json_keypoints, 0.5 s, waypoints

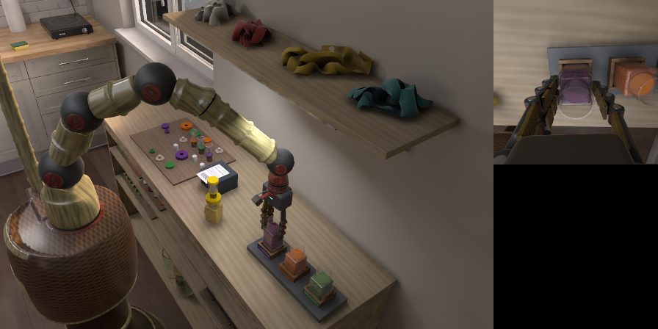R 548 -412 125, 0 0 -100, 1 -100 0, 55. Base. Camera -130 -1107 1112, 50 63 -60, 79 -61 2
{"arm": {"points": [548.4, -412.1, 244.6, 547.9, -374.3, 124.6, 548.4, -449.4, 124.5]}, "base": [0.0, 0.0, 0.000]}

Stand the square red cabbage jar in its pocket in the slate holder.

{"arm": {"points": [548.2, -412.0, 232.1, 547.8, -381.7, 112.1, 548.2, -441.9, 112.0]}, "base": [0.2, 0.0, 0.000]}
